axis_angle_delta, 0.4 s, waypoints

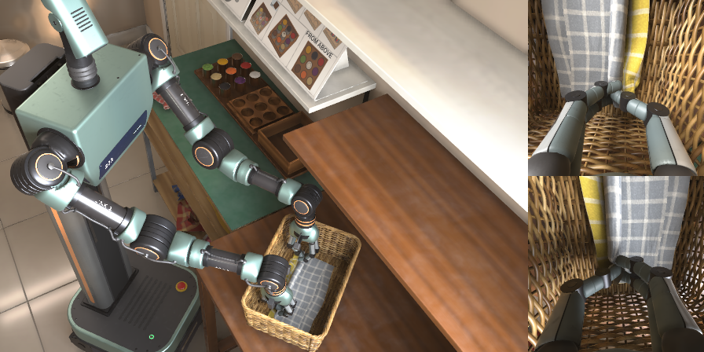R 632 -93 41, 7 14 -99, 100 1 7, 0, tips 0 -2 140, 12 8 145, -12 9 145. L 631 95 41, 7 -14 -99, -100 0 -7, 0, tips 0 1 141, 12 1 142, -12 -9 146. Base. Camera 848 -814 1484, -24 61 -76, 92 39 3

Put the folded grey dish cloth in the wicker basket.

right position: -0.2 0.0 0.1; thumb: 0.0 -1.2 0.4; index: 0.0 0.5 0.0; middle: 0.0 0.5 0.0
left position: -0.1 0.0 0.1; thumb: 0.0 1.2 0.3; index: 0.0 -1.4 0.3; middle: 0.0 -0.4 -0.1
base: 0.0 0.0 0.0
